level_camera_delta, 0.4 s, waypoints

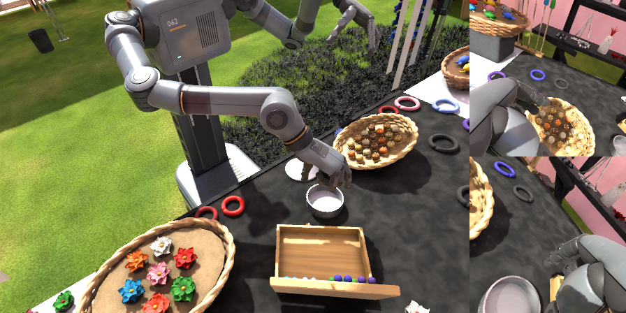R 145 558 472, 2 100 -1, 88 -2 -47, 57, tips 17 -4 124, 28 97 125, 6 43 75, -13 40 67. L 282 386 829, -41 66 -63, -90 -19 39, 96, tips 17 13 122, 29 -106 124, 6 -107 125, -18 -107 121. Camera 662, -9 68 72, 99 14 0

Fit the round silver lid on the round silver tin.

R490523546499450500511t500492498i501508498m500500500r500500500 L500500500
